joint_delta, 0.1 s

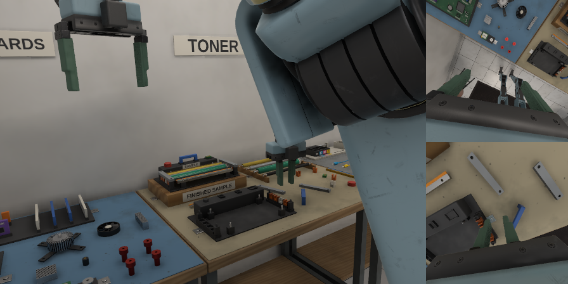R joints 99 54 -99 116 -104 77 94, 417 -251 67, 0 0 -100, -50 -87 0, 26. L joints -3 139 36 107 133 -80 38, 426 284 387, 0 0 -100, 0 -100 0, 110. Torso joints 459. Base. Camera -39 533 384, 68 -70 -21, -73 -69 -5

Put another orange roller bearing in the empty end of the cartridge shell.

R506548503457522489575500 L498500499500499501500500 B500500500
